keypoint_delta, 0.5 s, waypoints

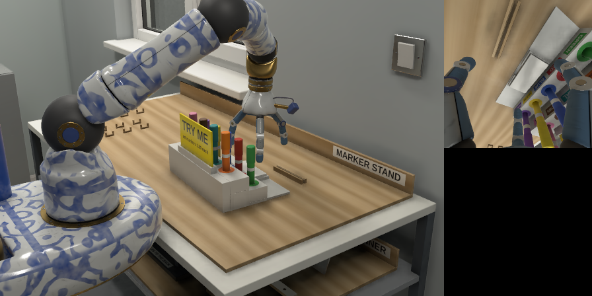R 81 525 1336, -4 100 -2, -86 -5 -51, 138, tips 0 -83 144, 65 37 147, -64 37 146. Base. Camera 612, -1 37 93, 100 2 0

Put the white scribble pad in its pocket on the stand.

R515425509494500497504500503t500508502i500500500m500501500 B500500500
